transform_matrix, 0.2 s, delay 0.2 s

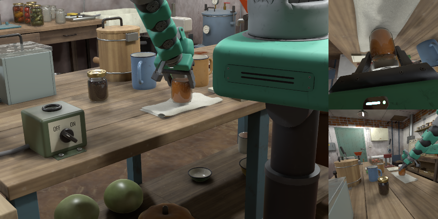R 442 -244 76, 11 -60 -79, 98 17 1, 66. Camera -263 912 432, 53 -79 -31, -84 -55 -3
matrix: -0.131 0.985 0.115 0.442 0.777 0.174 -0.604 -0.244 -0.615 0.010 -0.788 0.076; gripper: 0.066

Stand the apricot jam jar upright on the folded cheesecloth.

matrix: -0.134 0.984 0.116 0.442 0.777 0.177 -0.604 -0.243 -0.615 0.010 -0.788 0.073; gripper: 0.050
